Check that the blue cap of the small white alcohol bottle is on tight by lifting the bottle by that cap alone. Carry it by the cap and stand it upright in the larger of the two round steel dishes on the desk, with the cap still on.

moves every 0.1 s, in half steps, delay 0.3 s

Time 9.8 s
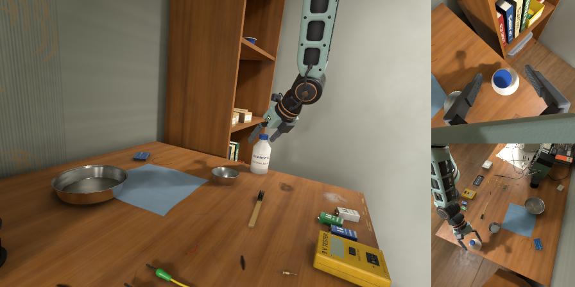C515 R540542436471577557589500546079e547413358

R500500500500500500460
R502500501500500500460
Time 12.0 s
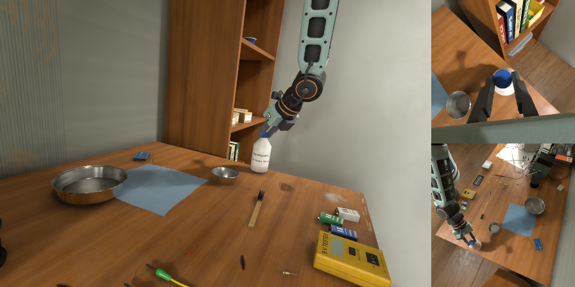C515 R540538436471577557589500546028e548409356

R501466498
R500482500
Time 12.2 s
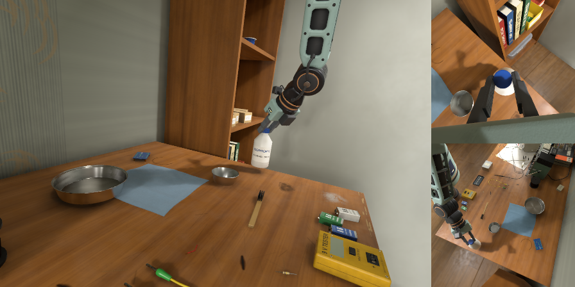C515 R540535436471577557589500546028e548406356

hold
R500496500
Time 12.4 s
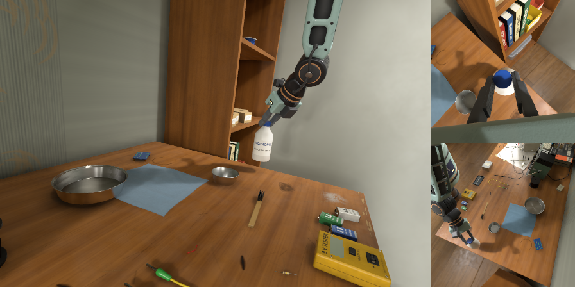C515 R540530436471577557589500546028e550402355

hold
hold
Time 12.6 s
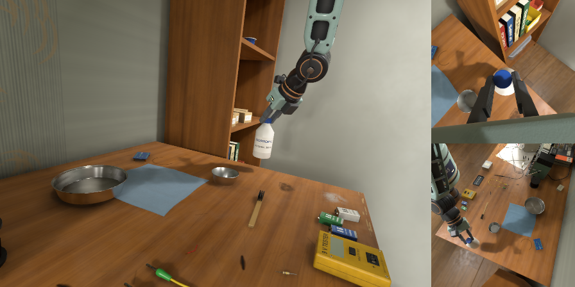C515 R540528436471577557589500546028e551400354

R490496494500498500500
R474494486500496500500
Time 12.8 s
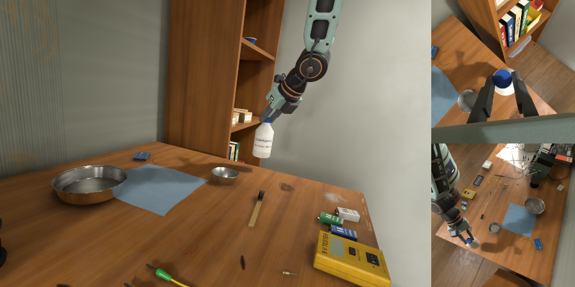C515 R540528436471577557589500546028e551400354

R446490469500492500500e472496466
R422486455500488500500e457496449
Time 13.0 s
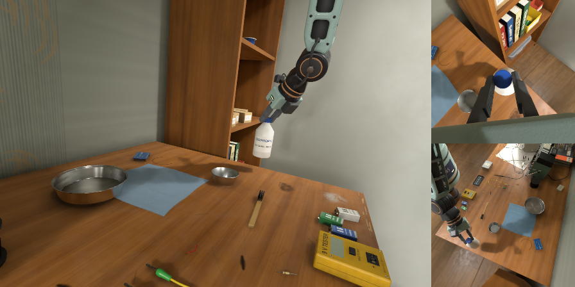C515 R540528436471577557589500546028e551400354

R401484443500484500500
R389484437500482500500
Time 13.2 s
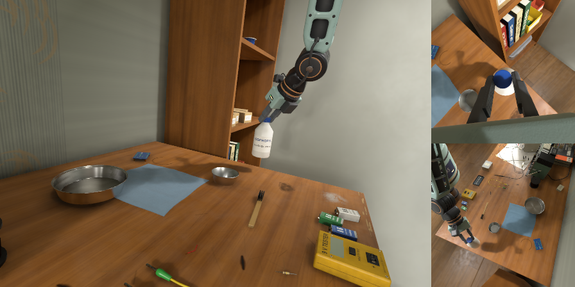C515 R537527435470577556588500547028e549399352

R386486433500478500500
R385488432500476500500
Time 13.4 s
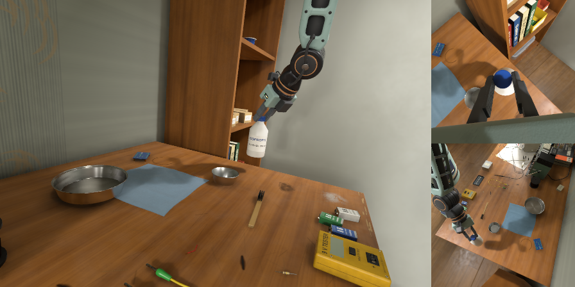C515 R530526430468577555586500551028e545399346

R383488431500474500500
R383490431499474502500
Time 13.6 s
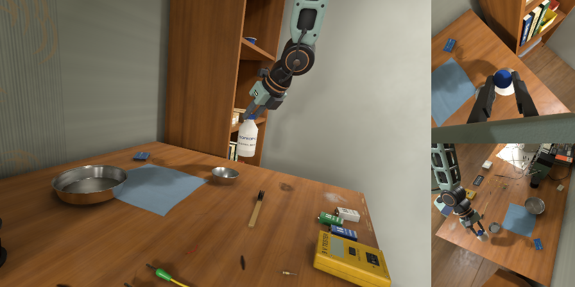C515 R523525426466577554584500554028e543398344

R382490433499474502500
R383492431501472503500
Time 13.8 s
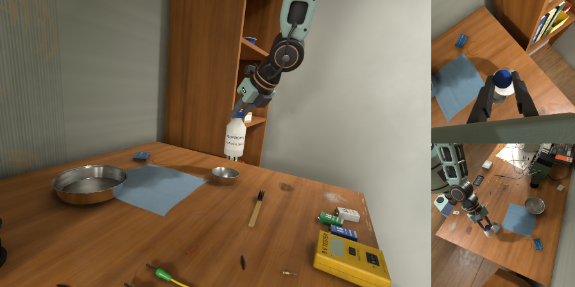C515 R512524420462577551580500560028e541397339

R383492431502472501500
R384494429500472500500
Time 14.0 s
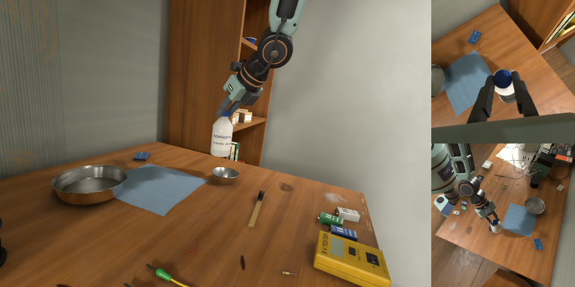C515 R502523414458577548575500566028e539397336

R385494432500474500500
R386498433500474500500
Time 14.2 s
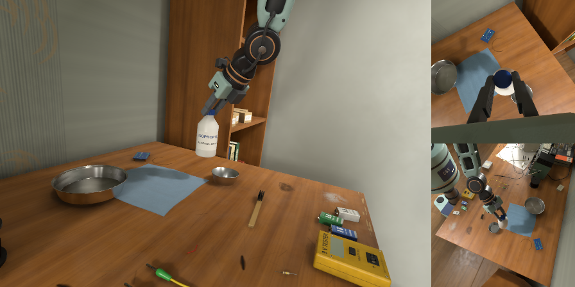C515 R491523408454577544569500572028e537397333

R386502430500476500500
R384504429500476500500
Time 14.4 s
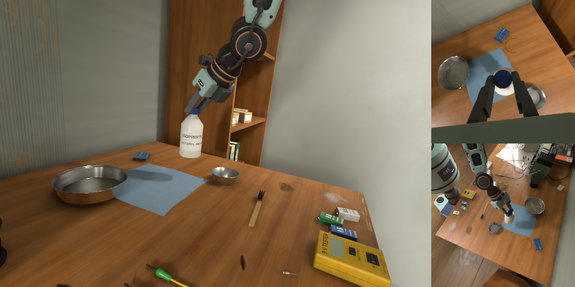C515 R480522401450577540563500578028e535398330

R386508430499478502500
R388510434499482502500
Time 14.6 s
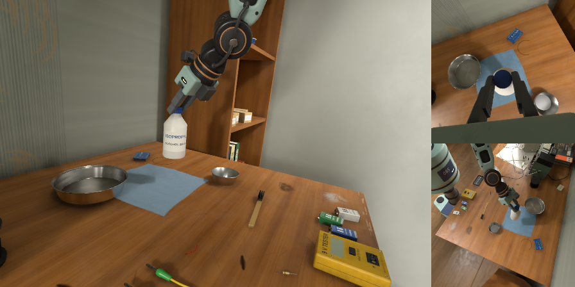C515 R468522394447577535554500584028e533400329

R395520438499486502500
R403528444
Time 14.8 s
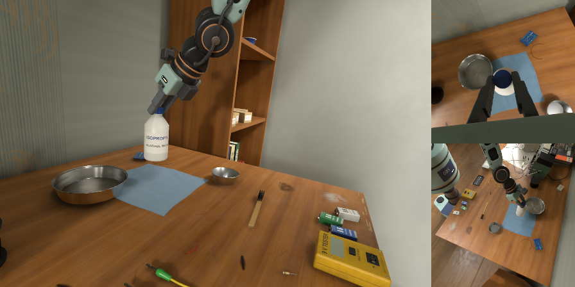C515 R460523389445577532550500587028e533401329

R423540454502496501500
R441548463
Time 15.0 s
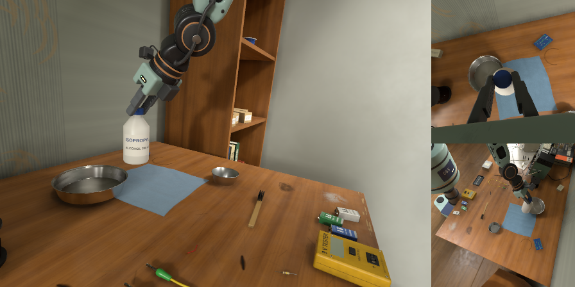C515 R450524383443577528544500590028e531404329

R464550478
R480546487
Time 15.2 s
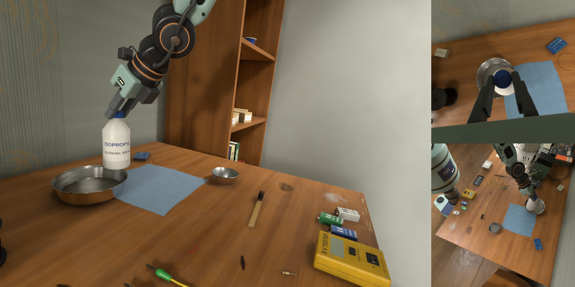C515 R438527377442577526541500591028e527412328

R492534497
R497522498
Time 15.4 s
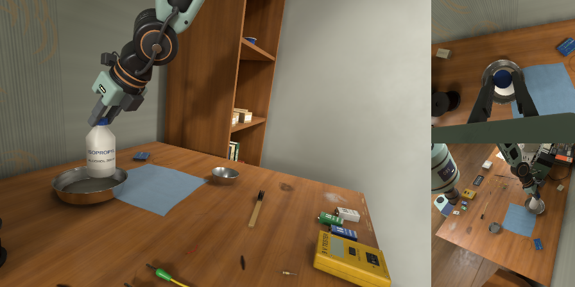C515 R433532373442577526541500591028e524417326

hold
R502502501
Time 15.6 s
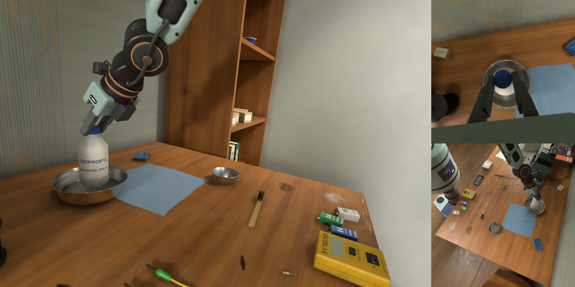C515 R432536373442577527541500591028e523421325

hold
hold
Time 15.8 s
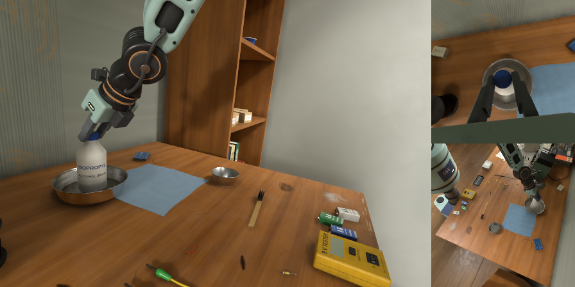C515 R431538372442577527541500591028e522422325

R502502501498500499540
R502502501498500499540
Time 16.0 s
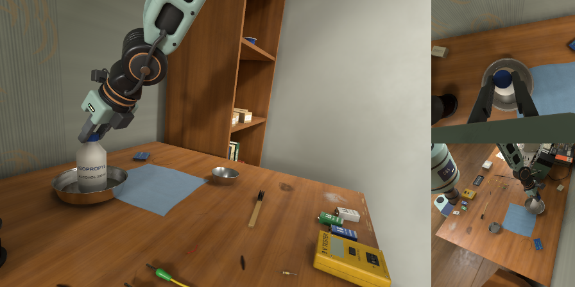C515 R431538372441577527541500591028e522422325

R502502501500500500540
R501502498500500500540
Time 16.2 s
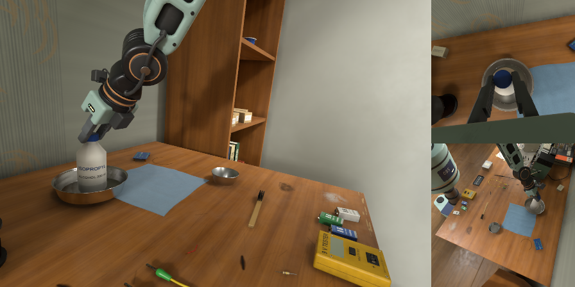C515 R431538372441577527541500591028e522422325

R499500497500500500540
R500498500500500500518
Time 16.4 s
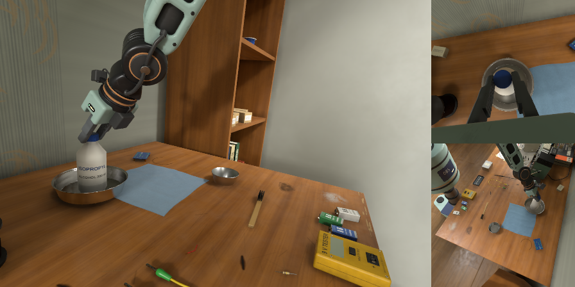C515 R432538373442577526541500591028e523422326

hold
hold
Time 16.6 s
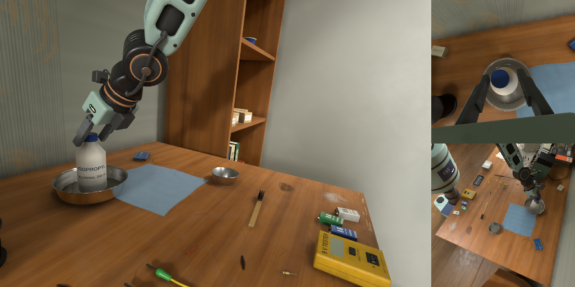C515 R432539372442577526541500591062e522422325

hold
hold
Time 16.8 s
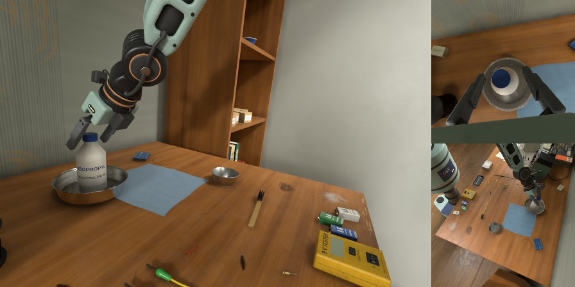C515 R432538373442577526541500591079e523422325

R506492499
R513480494
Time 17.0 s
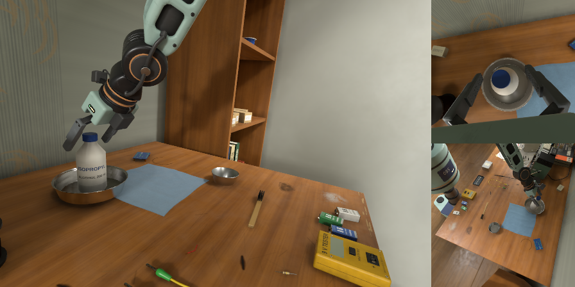C515 R431538372442577526541500591080e523422325

R525454490499500497500
R538426484499500494500
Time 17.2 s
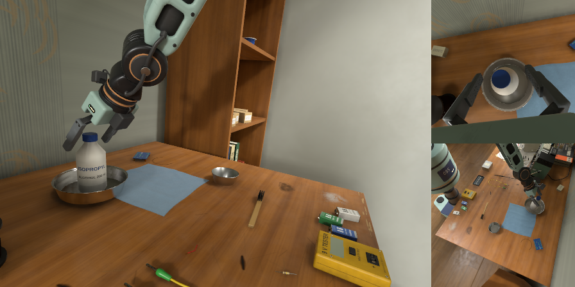C515 R432538372442577526541500591080e523422325

R546402479497500493500
R546392479497500493500
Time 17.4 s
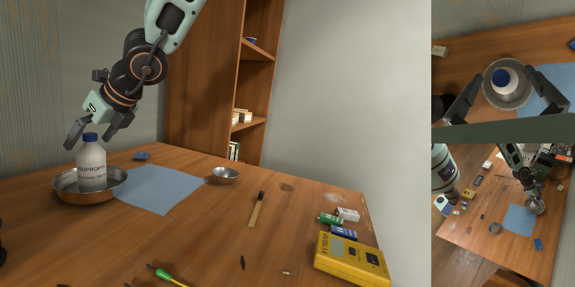C515 R433537372442577526541500591080e523418324

R538402481
R526424488498500496500
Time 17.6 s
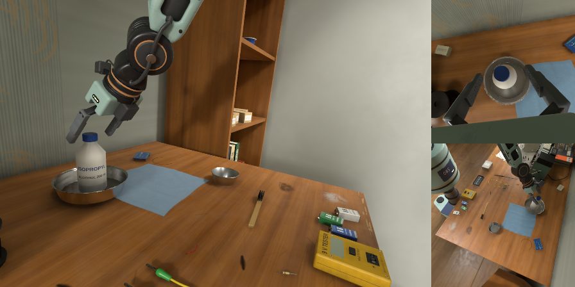C515 R435532371443578526541500591080e524414324

R516454493
R505476496
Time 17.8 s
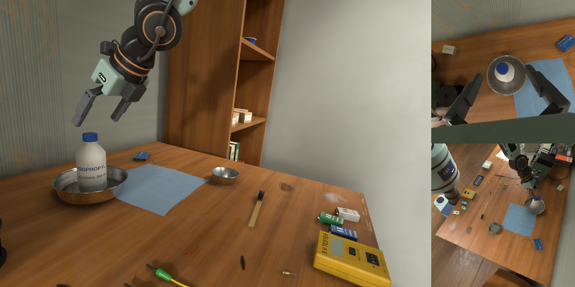C515 R440520369444579525541500591080e531400325

hold
hold
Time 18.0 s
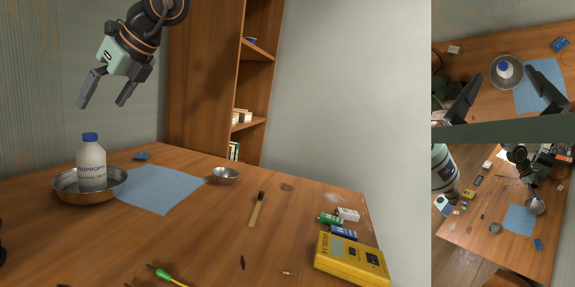C515 R442513368445580525541500591080e535395326

hold
hold
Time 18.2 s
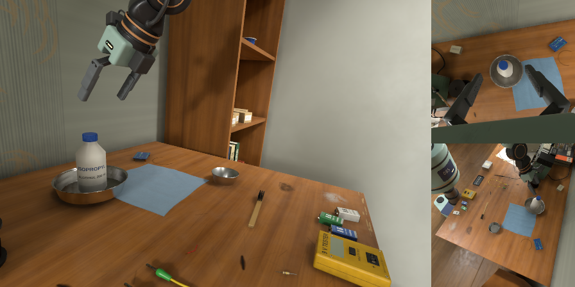C515 R443512368445580525541500591080e535395326

hold
hold
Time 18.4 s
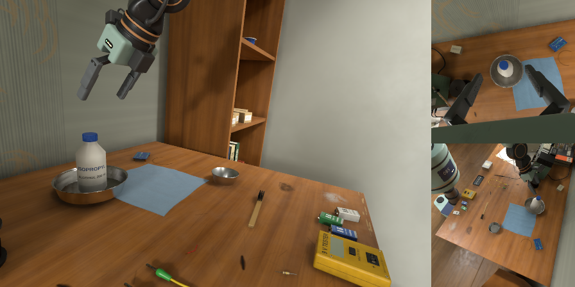C515 R443512367445580525541500591080e535395327

hold
hold
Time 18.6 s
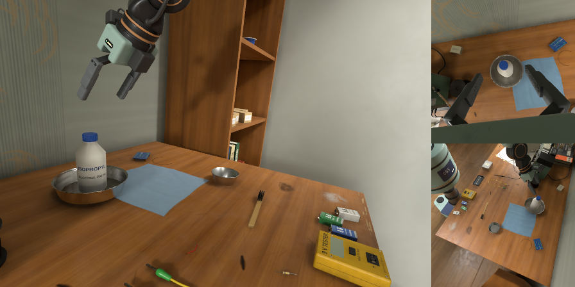C515 R443512367445580525541500591080e535395327

hold
hold
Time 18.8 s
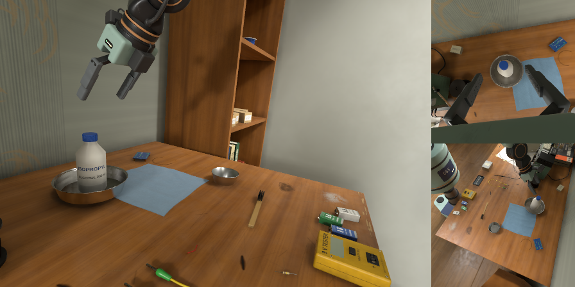C515 R443512367445580525541500591080e535395327

hold
hold
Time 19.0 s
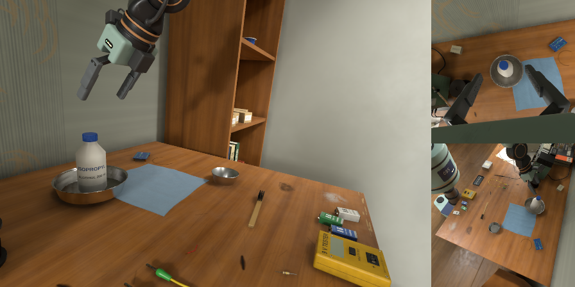C515 R443512367445580525541500591080e535395327

hold
